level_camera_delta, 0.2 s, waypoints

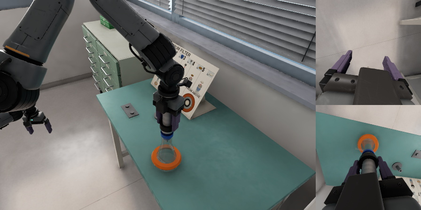R 31 505 536, 0 100 0, -78 0 62, 55. L -681 840 831, 0 100 0, 100 0 7, 94. Base. Camera 1478, -1 62 78, 100 1 0

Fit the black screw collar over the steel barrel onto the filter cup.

R500505501501554499490 L499500500 B500500500
